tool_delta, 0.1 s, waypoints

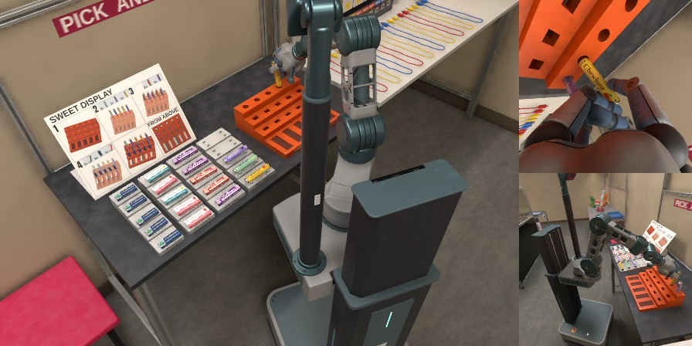R 16 858 1395, -47 69 55, -46 -72 51, 0, tips 0 23 126, 17 0 161, 0 -18 94, -18 0 161. Base. Camera 1875, -4 71 70, 100 6 0

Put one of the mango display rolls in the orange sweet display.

R500499501500500500501t500506493i484500492m500495502r516500493 B500500501
